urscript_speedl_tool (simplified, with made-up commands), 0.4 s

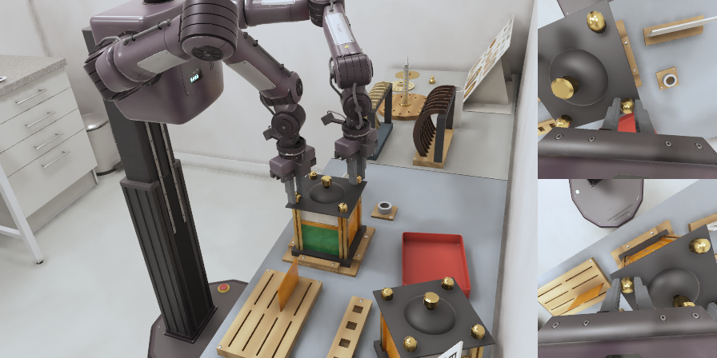R -6 688 1016, 0 100 0, 75 0 66, 21. L 153 687 1075, 0 100 0, 75 0 66, 21. Base. Camera 882, -6 53 85, 99 11 0

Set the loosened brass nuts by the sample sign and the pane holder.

right: speedl(in_tool([-0.006, -0.016, -0.030, 0.00, 0.00, 0.28]), a=5)
right: rq_move(254)
left: speedl(in_tool([0.021, 0.014, -0.029, 0.00, 0.00, 0.30]), a=5)
left: rq_move(255)
set_base([0.000, 0.000, 0.000])
